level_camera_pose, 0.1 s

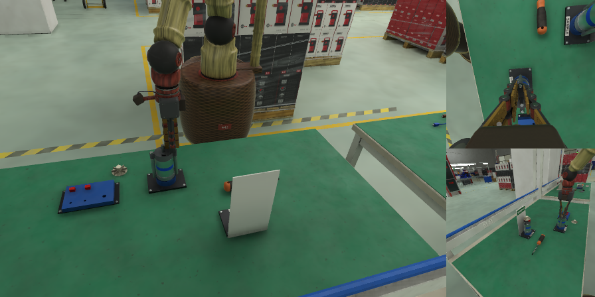R -138 527 710, 0 100 0, 24 0 -97, 13. Base. Camera 677, 3 60 80, 100 -4 0
R466632427500600500524500403013 B500500500

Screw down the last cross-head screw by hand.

R466632427500600500534500406000
